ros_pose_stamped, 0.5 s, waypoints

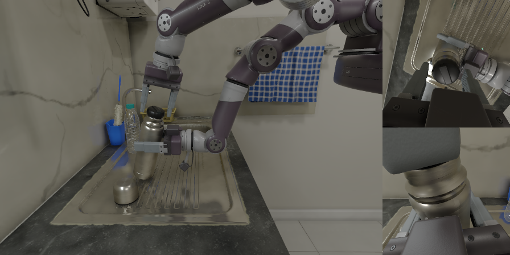R 698 -145 140, 100 2 4, 1 -99 16, 70. L 643 -129 238, 29 -15 -95, -95 -20 -25, 64. Camera 521 457 364, 4 -95 -30, -100 -3 -3
right_pose: {position: {x: 0.6978, y: -0.1450, z: 0.1401}, orientation: {x: 0.688, y: 0.063, z: 0.721, w: 0.052}}
right_gripper: {position: 0.0700}
left_pose: {position: {x: 0.6429, y: -0.1295, z: 0.2376}, orientation: {x: -0.757, y: 0.632, z: -0.159, w: 0.035}}
left_gripper: {position: 0.0637}

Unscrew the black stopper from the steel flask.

right_pose: {position: {x: 0.6978, y: -0.1448, z: 0.1407}, orientation: {x: 0.688, y: 0.064, z: 0.721, w: 0.052}}
right_gripper: {position: 0.0599}
left_pose: {position: {x: 0.6430, y: -0.1297, z: 0.2374}, orientation: {x: -0.328, y: 0.930, z: -0.118, w: 0.112}}
